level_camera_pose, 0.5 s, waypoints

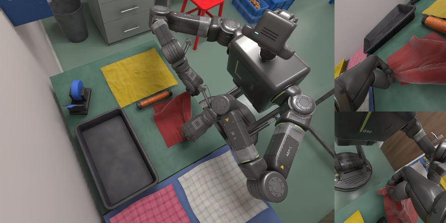R 158 781 508, 0 100 0, 86 0 -51, 0, tips 12 40 123, 21 49 125, 2 50 123, -10 43 56, -22 42 51. L 141 818 316, 1 100 0, 87 -1 49, 0, tips 18 -36 125, 21 -50 126, 7 -45 124, -10 -43 56, -22 -42 51. Base. Camera 1644, 6 89 45, 100 -7 0
R539695377500600500586500449000t500500500i500500500m500500500r500500500l500500500 L535705329501600500587499549000t500500500i500500500m500500500r500500500l500500500 B500500500

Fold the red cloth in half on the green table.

R540693377500600500587500451000t506526488i498485493m504490494 L535705329501600500587500549000t500478491i499513495m498507496
